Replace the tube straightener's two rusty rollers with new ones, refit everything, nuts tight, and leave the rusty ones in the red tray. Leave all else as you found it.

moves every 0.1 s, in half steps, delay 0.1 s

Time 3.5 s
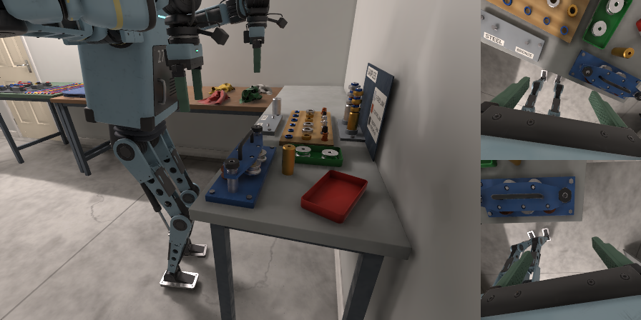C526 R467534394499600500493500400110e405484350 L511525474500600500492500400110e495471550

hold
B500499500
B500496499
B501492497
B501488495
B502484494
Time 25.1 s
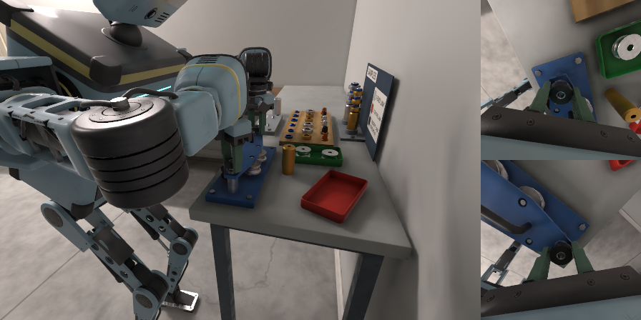C526 R489572384500600500573500431038e471526309 L509572448500600500582500443038e500527524

R498500496500382498500 L500500500500382500500
R500500496498382498500 L500500500500382500500e500494498
R500500496498384498500 L500500500500384500500
R500500496498384496500e498498496 L500500500500384500500
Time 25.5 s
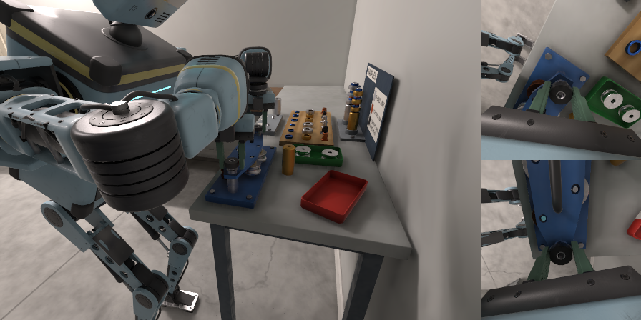C526 R489572384499600500599501512038e471527309 L509572448500600500596500528038e500527524

R500500496500382496500 L500500500500382500500
R502500496500382496500 L500500500500382500500e500496498
R502500496500382496500 L500500500500382500500
R502500496500384496500 L500500500500384500500
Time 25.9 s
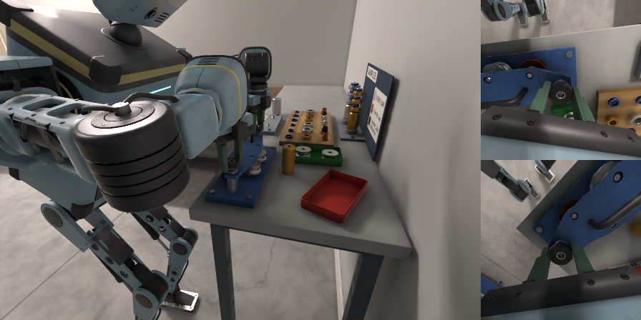C526 R489572384499600500562501578038e471527309 L509572448500600500550500587038e500526524

R502500496502384496500 L500500500500384500500e500496498
R502500498502384496500 L500500500500382500500
R502500498502384496500e496498494 L500500500500382500500e500492500
R502500498502386498500 L500500500500388500500
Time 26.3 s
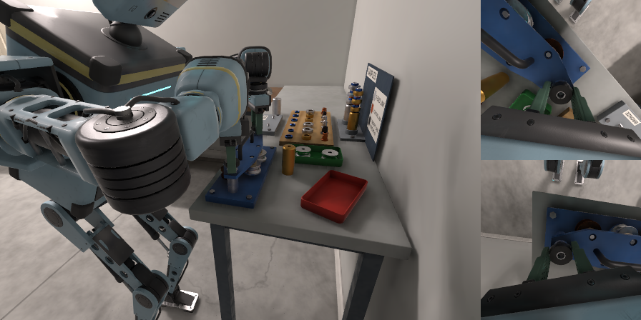C526 R489572384500600499469501595038e471528309 L509572448500600500454500589038e500525524

R502500498502410498500 L500500500500410500500
R502500500502438498510 L500500500500436500510
R502500500502466500500 L500500500500466500500
hold
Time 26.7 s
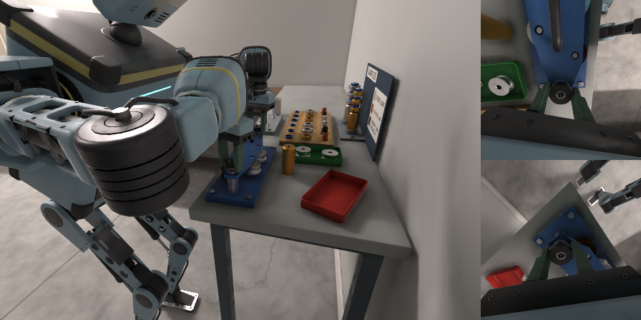C526 R489572383500600500421500561045e471529309 L509572448500600500412500548038e500525524

hold
hold
hold
hold
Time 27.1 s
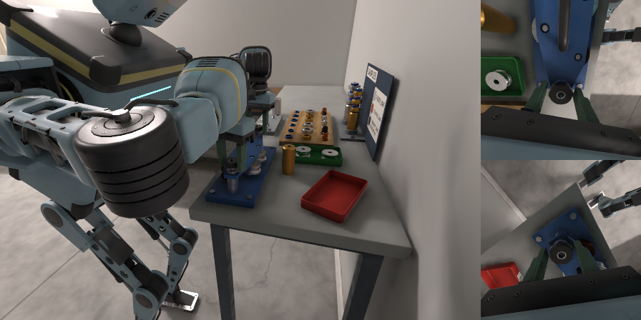C526 R489572383500600500419500559048e470529309 L509572448500600500411500546048e500525524

hold
R500500500500550500500 L500500500500548500500
R500500500500598500500e500494500 L500500500500598500500e500498500
R500500500500616502500 L500500498500616500500
R500500500500616502500 L500500500500616500500
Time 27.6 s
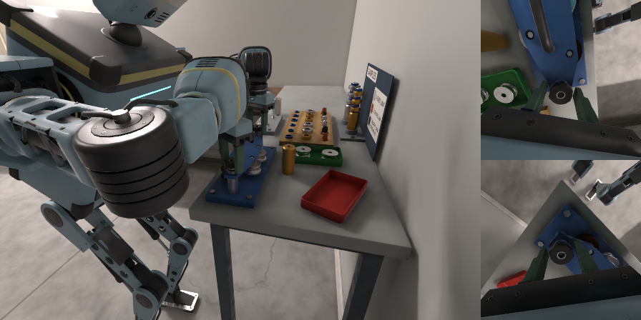C526 R489572383500600500455500589048e470528309 L509572448500600500442500581048e500525524

R500502500500616502500e500494500 L500500500500618500500e500500500
R500500500500618502500 L500500500500618500500
R500500500500618502500 L500500500500618500500
R500500500500616502500 L500500500500618500500
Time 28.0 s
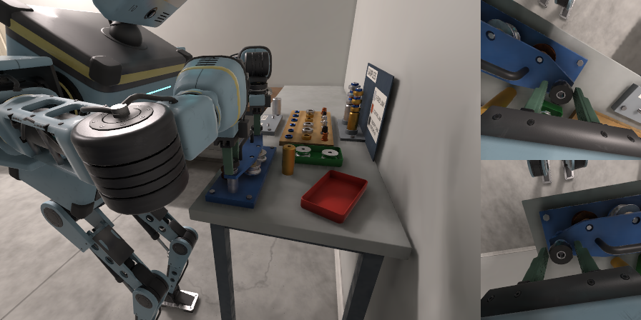C526 R489572383500600500530500595048e470527309 L509572448500600500515500599048e500525524

R500500500500618502500e500492500 L500500500500618500500e500500500
R500500500500618502500 L500500500500616500500
R500500500500616500500 L500500500500616500500
R500500500500616502500 L500500500500616502500e500502502
